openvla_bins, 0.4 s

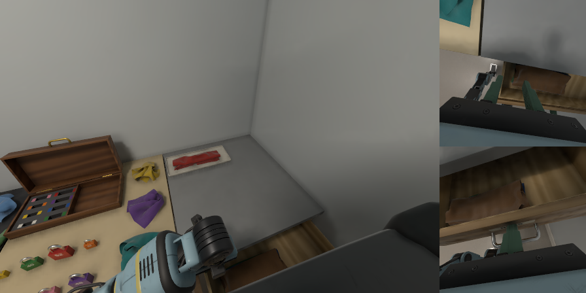R 234 474 505, -24 24 94, 93 -20 29, 0. L -17 344 480, -1 73 68, 94 -22 25, 42. Base. Head -17 37. Camera 1457, 0 -80 -60

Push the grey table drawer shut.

121 116 144 139 126 132 0 128 128 128 128 128 128 98 128 128 128 128 128
